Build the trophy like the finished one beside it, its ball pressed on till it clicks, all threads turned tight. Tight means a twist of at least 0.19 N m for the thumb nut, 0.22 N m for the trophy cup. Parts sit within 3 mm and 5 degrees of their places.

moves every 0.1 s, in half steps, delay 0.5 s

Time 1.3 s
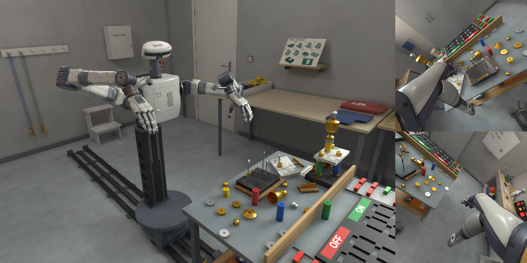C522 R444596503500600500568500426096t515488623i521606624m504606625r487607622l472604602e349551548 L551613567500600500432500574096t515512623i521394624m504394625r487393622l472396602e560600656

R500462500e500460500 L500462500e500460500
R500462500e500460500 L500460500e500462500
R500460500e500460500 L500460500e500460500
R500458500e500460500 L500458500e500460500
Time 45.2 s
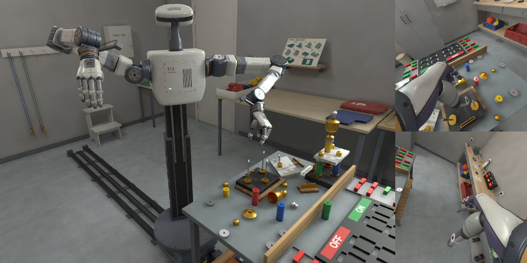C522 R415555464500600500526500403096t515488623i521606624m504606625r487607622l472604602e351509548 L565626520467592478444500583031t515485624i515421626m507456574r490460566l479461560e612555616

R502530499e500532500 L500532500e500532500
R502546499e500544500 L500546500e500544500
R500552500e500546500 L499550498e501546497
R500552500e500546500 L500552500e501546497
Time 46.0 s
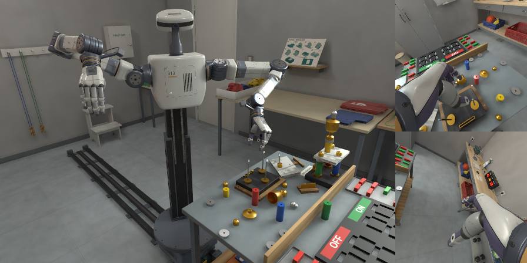C522 R415561464500600500526500403096t515488623i521606624m504606625r487607622l472604602e351515547 L565632520467592478444500583031t515485624i515421626m507456574r490460566l479461560e612561617

hold
hold
hold
Li500499500
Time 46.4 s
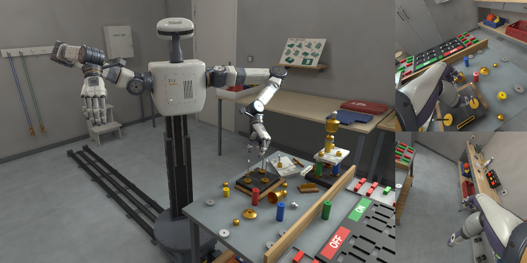C522 R415570464500600500526500403096t515488623i521606624m504606625r487607622l472604602e351524547 L565641520467592478444500583031t515485624i515421626m507456574r490460566l479461560e612570617

Lt500505501i501494501m499500508
Lt500514501i504484501m498495528
Lt500522500i506481500m499462547
Lt500522498i506482498m498440541
Li505487497m499449523
Li503493498m504470503
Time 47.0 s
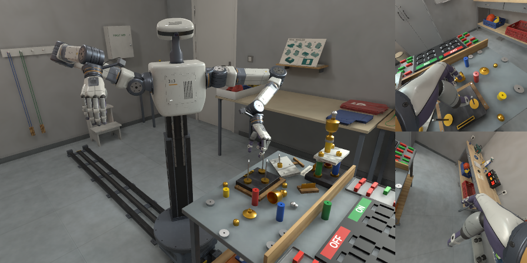C522 R415570464500600500526500403096t515488623i521606624m504606625r487607622l472604602e351524547 L565641520467592478444500583031t515485624i515421626m507456574r490460566l479461560e612570617

Lm503488499
Li501499500
L506498499501502497500
L520494498501504495500
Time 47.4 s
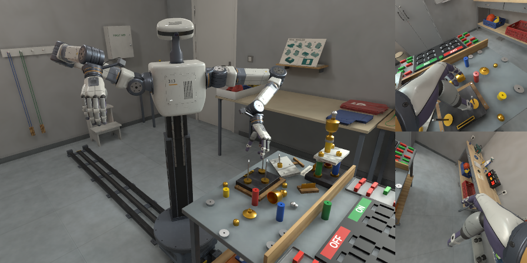C522 R415570464500600500526500403096t515488623i521606624m504606625r487607622l472604602e351524547 L565641520467592478444500583077t515506625i520401626m503426621r490460566l479461560e612570617

L538496494503508489500t500491501i500514501m500511500
L560510491506514483500t500489501i500516501m500513500
L578526488508518477500t500485501i500514501m500513501
L592538487508520474500t500487500i500512500m500513500
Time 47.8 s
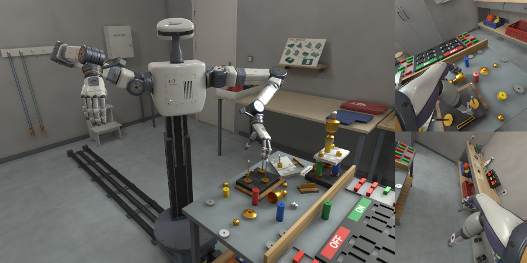C522 R415570464500600500526500403096t515488623i521606624m504606625r487607622l472604602e351524547 L565641520467592478444500583096t515512623i523394624m506394625r490460566l479461560e612570617

L596546487509522472500t500487500i500512500m500512500
L599550485510524469500t500487500i500511500m500512500
L598552486510522469500t500488500i500512500m500512500
L599552487511522471500t500489500i500512500m500512500
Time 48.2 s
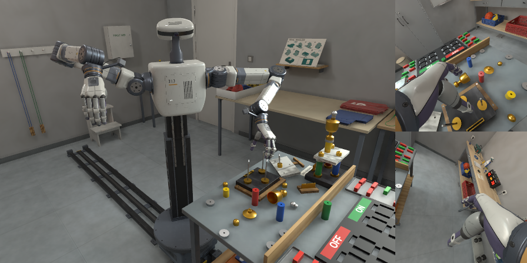C522 R415570464500600500526500403096t515488623i521606624m504606625r487607622l472604602e351524547 L573641519473595482449502586086t515505624i524406625m507402625r490460566l479461560e612569618

L597554488509522472500t500490500i500512500m500512500
L594554488509522472500t500491500i500506500m500510500
L588556489509520472500t500492500i500504500m500505500
L576552489507518475500t500497500m500503500
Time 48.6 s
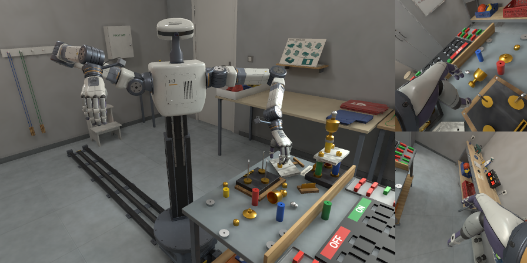C522 R415570464500600500526500403096t515488623i521606624m504606625r487607622l472604602e351524547 L594650517491599492465504593056t515489624i524420625m507417625r490460566l479461560e612570617

L560548491505514481500t500501500e498512464
L538538494502510487500t500496499i500503499m500504499r500500499l500500499
L519526496500504493500t500498500i500501500m500501500l501500500
L507516500501502497500t501492498i499503499m500503499r500500498l500500499
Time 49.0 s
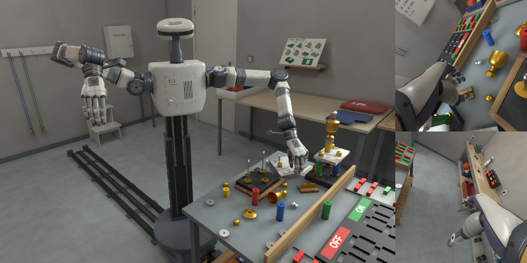C522 R415570464500600500526500403096t515488623i521606624m504606625r487607622l472604602e351524547 L613661515508600499479503598032t515478624i524432626m507430625r490460566l479461560e613573610

Lt500500501i500498500m500499500r500500501l500500501
L500498500500500500500t500501500r500500501
Lm500498501
L500506500
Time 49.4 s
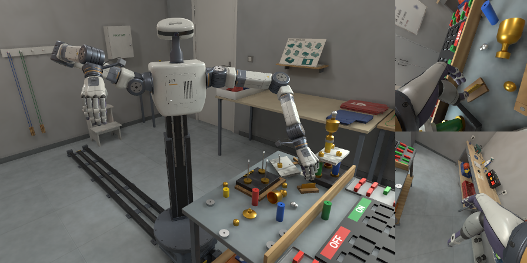C522 R415570463500600500526500403096t515488623i521606624m504606625r487607622l472604602e351524547 L629672513525597502492500600024t515474624i524435625m507435625r490460566l479461560e612576603

L497526499t500501500
L497540499
L500542500
L500534500t500496500i500504500m500505499
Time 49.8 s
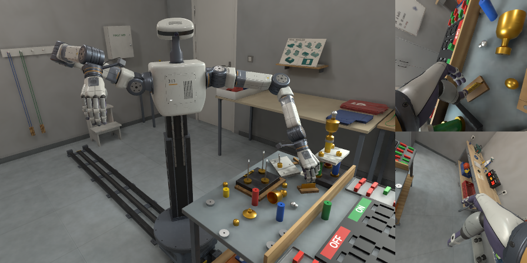C522 R415570464500600500526500403096t515488623i521606624m504606625r487607622l472604602e351524547 L630674513526597502493500600020t515470624i524435625m507436625r490460566l479461560e612577602

L498520501m500505500
L500510500t500496500i500504500m500505500
Lt500497500i500504500m500505500
Lt500497500i500504500m500505500
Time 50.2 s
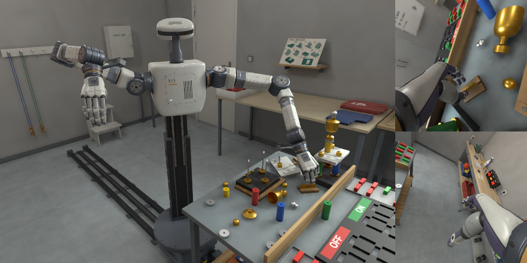C522 R415570464500600500526500403096t515488623i521606624m504606625r487607622l472604602e351524547 L630677513526597502493500600022t515472624i524434625m507434625r490460566l479461560e612580600

Lt500497500i500504500m500505500
Lt500497500i500505500m500505500
Lt500496500i500504500m500505500
Li500505500m500505500
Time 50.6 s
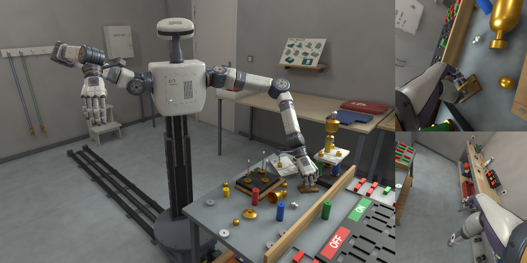C522 R415570464500600500526500403096t515488623i521606624m504606625r487607622l472604602e351524547 L630684513526597502493500600014t515468624i524438625m507439625r490460566l479461560e611583598

Lt500501500i500505500m500501500
L500490500t500498500i500501500m499502499l500500499
L498468501500498500500t500492497i499502498m499504497r500500498l500500498
L497438499t501485495i498503498m499506497r500500497l501500497
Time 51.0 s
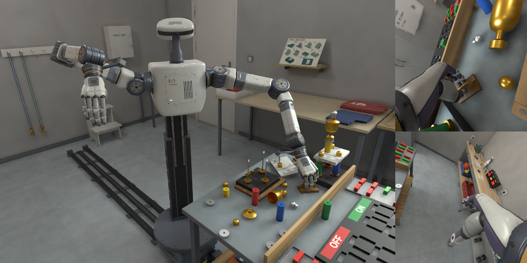C522 R415570464500600500526500403096t515488623i521606624m504606625r487607622l472604602e351524547 L630684513526597502493500600007t515465624i524442625m507444625r490460566l479461560e611583598

L494408497497496499500t501485495i498504498m500506497
L483386491494492497500i499506498m500507497r500500497l501499497
L468382484488484491500t501488496r500500497
L447392480483474487500l500500498
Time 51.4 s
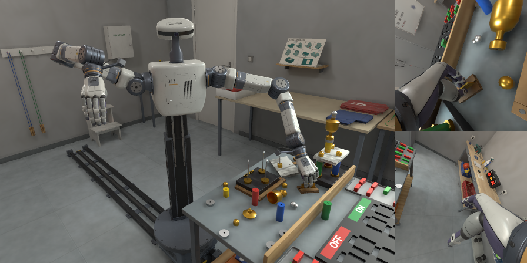C522 R415570464500600500526500403096t515488623i521606624m504606625r487607622l472604602e351524547 L630683513526597502493500600002t515465625i524447626m507447626r490460566l479461560e611582598

L418414485476464482500r500500497l500500498e500496500
L396436500473460481500e500504479
L386450522474466483500r500500497l500499498
L383462546478472485500
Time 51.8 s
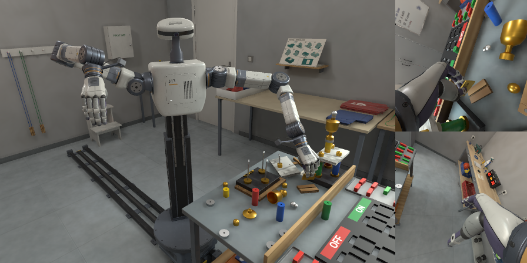C522 R415570464500600500526500403096t515488623i521606624m504606625r487607622l472604602e351524547 L628665512527596501489502599000t516461624i523446625m507448625r490460563l479461557e613575606

L387472565481476488500
L391478571487478489500r499499498l500499498
L390486574490480490500
L404496566492484493500
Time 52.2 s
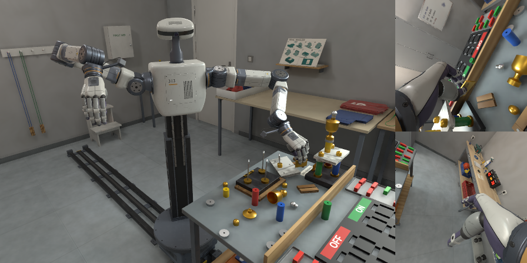C522 R415570464500600500526500403096t515488623i521606624m504606625r487607622l472604602e351524547 L616647509537593494471518594000t516462624i524447625m507448625r491460560l479460554e613573607

L442506540495490496500t500488495r500498499e484538452
L471512519e489520469
L485514511502498499500e489522485
L485512511502498499500e491534500
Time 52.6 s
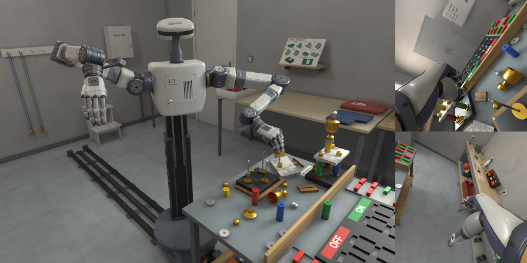C522 R415570464500600500526500403096t515488623i521606624m504606625r487607622l472604602e351524547 L592638519549587488455537582000t516462624i524447625m507448625r491460558l479459553e612579601

L487510510499498498500e487542510
L478510506e482564524
L477510504e472586544
L488510511499498498500e466588561
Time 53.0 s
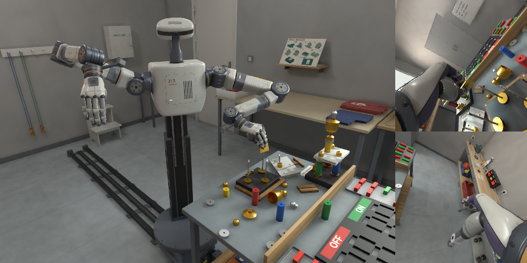C522 R415570463500600500526500403096t515488623i521606624m504606625r487607622l472604602e351524547 L576637530554583487449544574000t516462624i524447625m507448625r490458556l478459551e609587591

L496508516498496497500e470566552
L492508514e476542530
L489508509497496499500e478534517
L486510508e478534517
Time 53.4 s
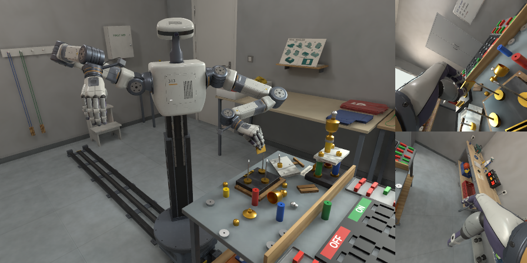C522 R415570464500600500526500403096t515488623i521606624m504606625r487607622l472604602e351524547 L573639532554583487449545573000t516462624i524447625m507448625r490457556l478459551e606596593

L484510509499498498500e476534518
L480530514496498498500e464546530
L469572522495494496500e438570554
L465604527496494498500e421576571
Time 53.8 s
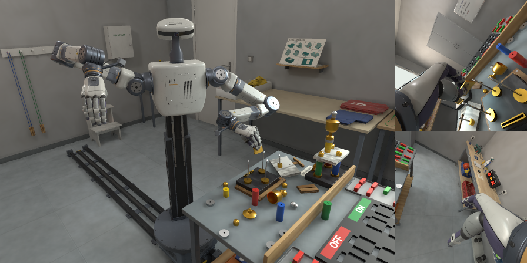C522 R415570464500600500526500403096t515488623i521606624m504606625r487607622l472604602e351524547 L570641534556582488448546572000t516462624i524447625m507448625r490457556l478459551e600611603

L474612519496496498500e422560572
L487600510e436542562
L495574503e456526539
L498544501
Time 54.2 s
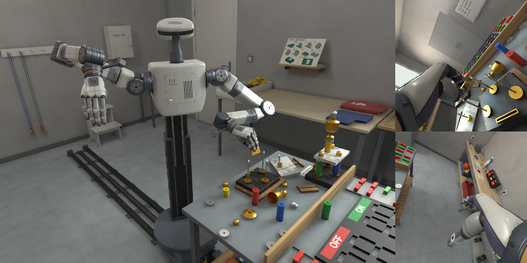C522 R415570463500600500526500403096t515488623i521606624m504606625r487607622l472604602e351524547 L566645536556582488447547570000t516462624i524447625m507448625r490457556l478459551e594619608

L500520500
hold
hold
hold
